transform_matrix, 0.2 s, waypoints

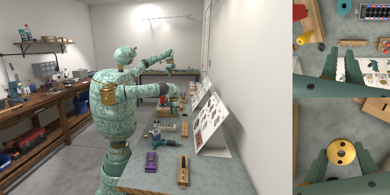R 434 152 62, 1 -1 -100, 51 -86 1, 48. L 404 407 326, 0 0 -100, 30 96 0, 14. Base. Camera 419 -1145 613, -15 94 -29, 99 14 -4
right matrix: 0.859 0.513 0.007 0.434 0.513 -0.858 -0.013 0.152 0.000 0.015 -1.000 0.062; gripper: 0.048
left matrix: -0.955 0.296 0.003 0.404 0.296 0.955 0.001 0.407 -0.003 0.002 -1.000 0.326; gripper: 0.014
base: 0.000 0.000 0.000

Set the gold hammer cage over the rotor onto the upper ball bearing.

right matrix: 0.773 0.634 0.009 0.429 0.634 -0.773 -0.012 0.136 -0.001 0.014 -1.000 0.103; gripper: 0.038
left matrix: -0.955 0.296 0.004 0.403 0.296 0.955 0.001 0.407 -0.003 0.002 -1.000 0.326
